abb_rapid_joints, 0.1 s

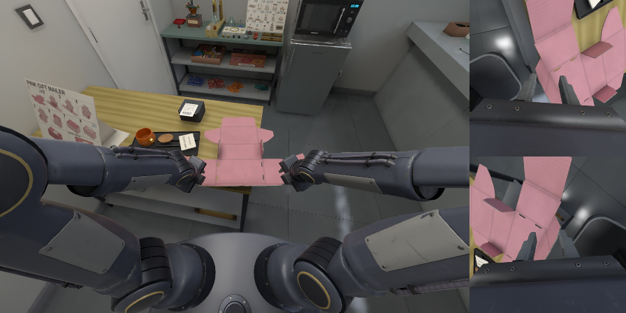R joints -31 8 -27 138 -50 18 107, 366 -192 138, 39 6 -92, -79 -50 -36, 40. L joints -60 18 -45 138 -40 16 113, 362 136 138, 39 -5 -92, 80 -49 36, 40. Torso joints 553. Base. Head 0 54. Camera 44 0 717, 58 0 -81, 0 -100 0
T_ROB_R: MoveAbsJ [-31.4,8.4,-26.5,138.5,-50.1,18.1,107.3], vmax, fine, tool0;
T_ROB_R: g_MoveTo 40.0;
T_ROB_L: MoveAbsJ [-60.1,17.6,-44.5,137.8,-40.3,15.8,112.7], vmax, fine, tool0;
T_ROB_L: g_MoveTo 40.0;
Set_torso [552.9];
Set_base [0.0,0.0,0.0];
Set_head [-0.1,54.4];

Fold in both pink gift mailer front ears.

T_ROB_R: MoveAbsJ [-43.8,10.1,-39.3,142.6,-68.1,13.1,140.2], vmax, fine, tool0;
T_ROB_L: MoveAbsJ [-72.1,23.5,-56.5,141.4,-40.8,8.5,131.0], vmax, fine, tool0;
Set_head [-0.1,54.2];
